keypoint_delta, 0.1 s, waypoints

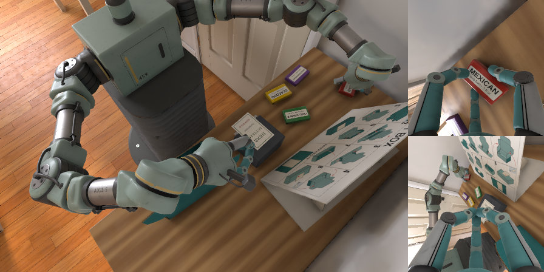R 58 521 213, 68 56 48, -45 83 -32, 0, tips 0 -7 146, 6 5 147, -7 5 146. L 481 777 570, 23 87 44, 56 25 -79, 46, tips 0 35 146, 20 -11 143, -29 -20 146. Base. Camera 804, -7 90 43, 100 7 0

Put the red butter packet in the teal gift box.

R500500500500500499500500499t500504499i496498498m504498498 L474456485492496509508503488t500493498i502498501m506511497 B500500500
